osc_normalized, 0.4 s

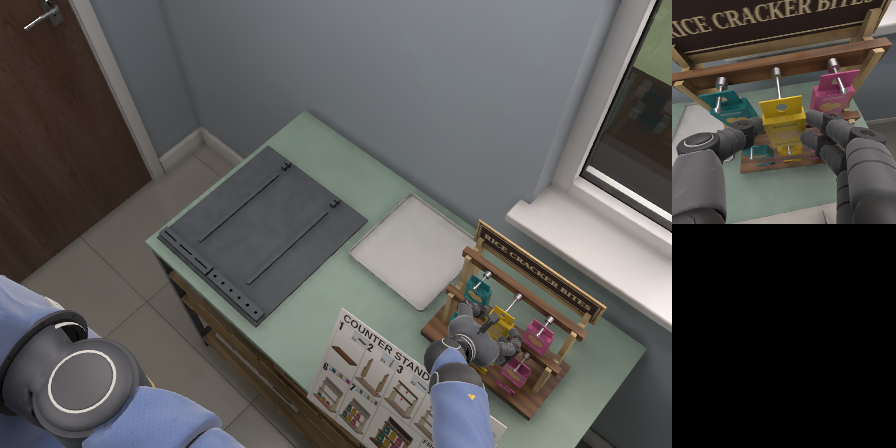R 663 -633 269, 73 -16 -67, -35 -92 -16, 48, tips 0 -36 176, 15 35 178, -15 33 178. Base. Camera 19 -694 1620, 43 31 -85, 52 -85 -4

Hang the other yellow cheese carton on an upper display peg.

[0.008, 0.004, -0.006, 0.000, 0.000, 0.000, 0.56, 0.000, 0.000, 0.000, 0.000, 0.000, 0.000, 0.000, 0.000, 0.000, 0.000, 0.000, 0.000]
